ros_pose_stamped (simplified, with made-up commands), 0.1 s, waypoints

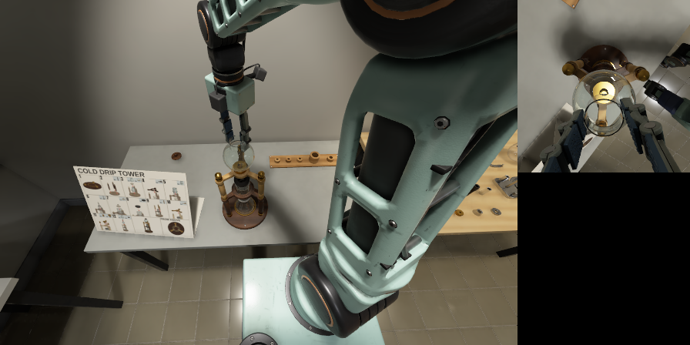R 402 180 1160, -1 0 -100, -65 -76 0, 46. Base. Camera -8 132 1575, 58 -2 -82, -4 -100 0
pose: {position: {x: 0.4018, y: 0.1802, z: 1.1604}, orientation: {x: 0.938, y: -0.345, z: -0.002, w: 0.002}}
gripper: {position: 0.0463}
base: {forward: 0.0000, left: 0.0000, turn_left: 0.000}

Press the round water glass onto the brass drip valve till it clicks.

pose: {position: {x: 0.4018, y: 0.1803, z: 1.1530}, orientation: {x: 0.938, y: -0.347, z: 0.000, w: 0.002}}
gripper: {position: 0.0359}
base: {forward: 0.0002, left: -0.0002, turn_left: 0.000}
